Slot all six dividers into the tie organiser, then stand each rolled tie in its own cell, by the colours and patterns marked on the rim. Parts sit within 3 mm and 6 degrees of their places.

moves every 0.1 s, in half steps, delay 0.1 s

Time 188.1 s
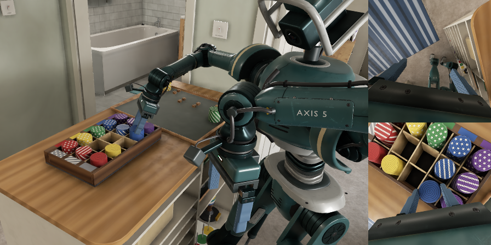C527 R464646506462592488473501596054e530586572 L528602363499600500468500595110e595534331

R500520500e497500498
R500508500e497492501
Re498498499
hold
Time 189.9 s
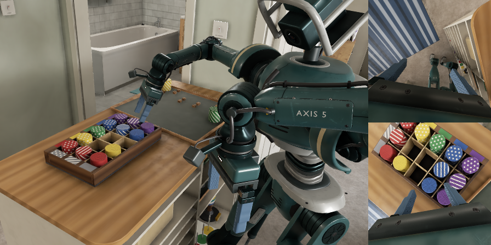C527 R470627511463591482458501591072e541574577 L528602363499600500468500595110e595534331

R578484557498446503500e623420522
R582498562499444502500
R583498563498442503500
R583500563496442502500
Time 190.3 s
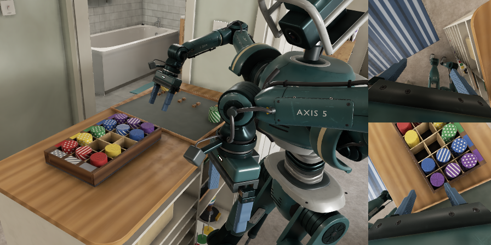C527 R489625526472590466423500563072e567559580 L528602363499600500468500595110e595534331

R584500561496442502500e596492489
R584500561496442502500e583508488
R585500564496440502500e573516488
R587500565496440499500
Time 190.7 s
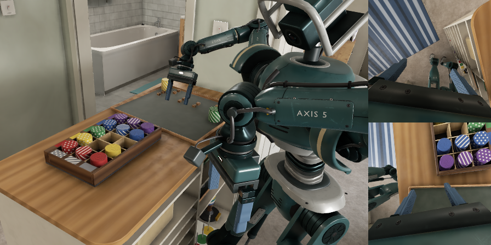C527 R505625538484588455405499532072e586559577 L528602363499600500468500595110e595534331

R588502566497440498500
R588502566498442499500
R587500568498442499500
R587500568497442498500
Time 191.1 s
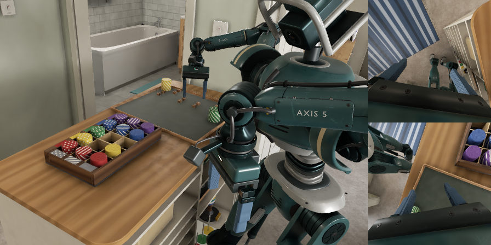C527 R525625554506587451401498485072e595560575 L528602363499600500468500595110e595534331

R586504569497442498500
R586512569498442496500
R581526566498446496500e508508498
R561548550499460497500e501516503
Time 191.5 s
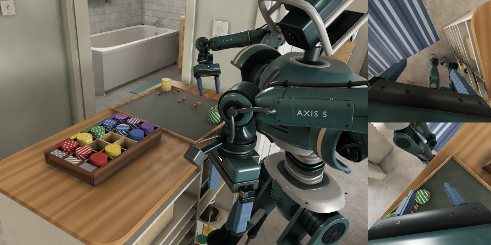C527 R543629568525585454414498448072e599561573 L528602363499600500468500595110e595534331

R535562530501474498500
R513558516502486497500
R503546507
R501526503
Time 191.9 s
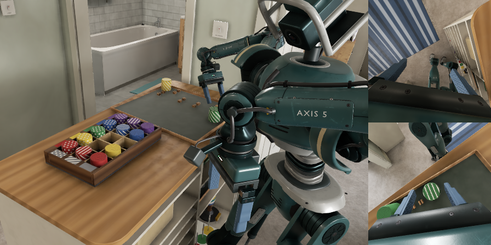C527 R546640571530585457419499441072e596564575 L528602363499600500468500595110e595534331

R500510500
hold
R500500500
R500502500
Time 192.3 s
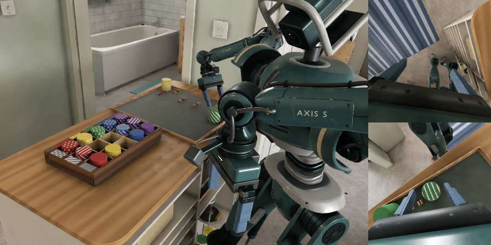C527 R546641571530585457419499441072e596564575 L528602363499600500468500595110e595534331

R500514500
R500526500
R500532500
R500528500
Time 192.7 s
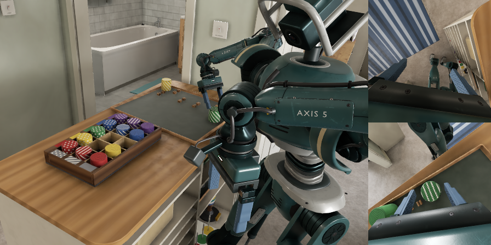C527 R546646570530585457419499441072e595566576 L528602363499600500468500595110e595534331

R500518500
hold
hold
R500500500500500500477
hold
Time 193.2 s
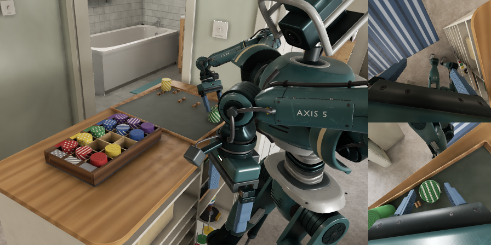C527 R546648570530585457419499441072e594566576 L528602363499600500468500595110e595534331

hold
hold
hold
hold
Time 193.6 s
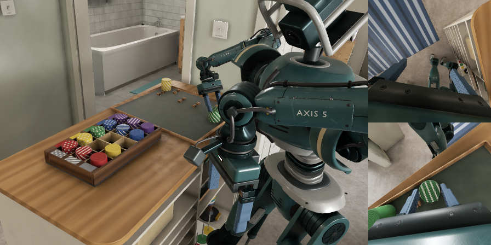C527 R546648570530585457419499441054e594566576 L528602363499600500468500595110e595534331

R500500500500500500494
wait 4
R500478500
R500454500e517492492
R500432500
R497420498
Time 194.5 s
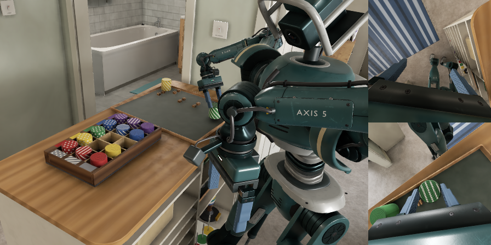C527 R546639570530585457419499441054e597564575 L528602363499600500468500595110e595534331

R480422487500502500500
R457434471498504499500
R428462452498506499500
R407488438500508500500e435514526
